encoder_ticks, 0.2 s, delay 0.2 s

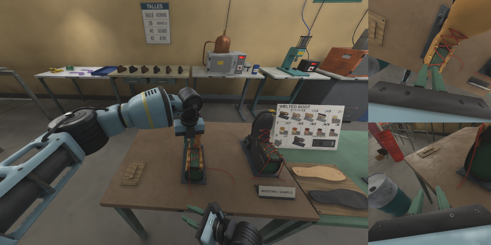R joints 12 28 -42 125 -146 41 -18, 319 4 53, 41 79 -46, 89 -46 0, 30. L joints 104 11 -84 77 -94 95 -102, 518 15 222, 0 0 -100, 20 -98 0, 13. Torso joints 478. Base. Camera 150 6 614, 80 6 -60, 7 -100 0
2184,2368,1566,3474,383,2513,1846,30,3229,2169,1093,2927,980,3124,886,13,478,0,0,2048

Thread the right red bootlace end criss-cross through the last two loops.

2233,2431,1545,3505,402,2533,1786,30,3202,2248,1123,3030,960,3051,963,13,478,0,0,2048
